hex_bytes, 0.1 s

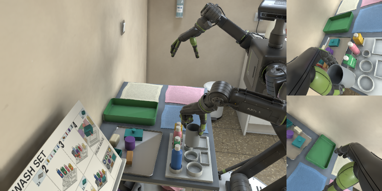R 207 425 1211, 0 100 0, -99 0 17, 96, tips 15 -12 123, 21 106 124, 4 106 125, -13 107 122, -28 104 102. L 195 580 824, 0 100 -1, 61 0 -79, 49, tips 15 -10 124, 24 -73 125, 7 -74 125, -10 -43 56, -22 -42 51. Base. Camera 818, 0 47 88, 100 -1 0

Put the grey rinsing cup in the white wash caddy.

80080080080080080000080080080080080080080080080080080080080080080084A82C88480880E7F9A5C800800800800800800800800800800800800800800800800800800
